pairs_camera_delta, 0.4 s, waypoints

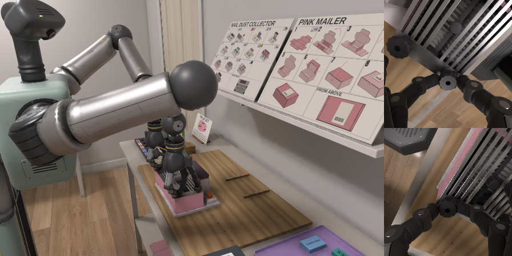R -46 204 975, 4 94 33, 53 -30 79, 20, tips 0 -20 145, 23 77 145, 0 18 147, -23 78 145. L -128 143 1166, 5 94 33, -55 30 -78, 20, tips 0 20 145, 23 -81 144, 0 -18 147, -23 -86 142. Base. Camera 614, -4 -95 -32

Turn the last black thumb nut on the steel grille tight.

R: position x=+0 y=-1 z=-1 rotation rx=-0.4 ry=-10.0 rz=-3.6 grip=+2 thumb thumb_x=+0 thumb_y=-1 thumb_z=+0 index index_x=+0 index_y=+0 index_z=+0 middle middle_x=+0 middle_y=+1 middle_z=+0 ring ring_x=+0 ring_y=+0 ring_z=+0 | L: position x=+0 y=-1 z=-1 rotation rx=-0.9 ry=-10.3 rz=-3.7 grip=+2 thumb thumb_x=+0 thumb_y=+1 thumb_z=+0 index index_x=+0 index_y=+0 index_z=+0 middle middle_x=+0 middle_y=-1 middle_z=+0 ring ring_x=+0 ring_y=-1 ring_z=+0 | base forward=+0 left=+0 turn_left=+0.0
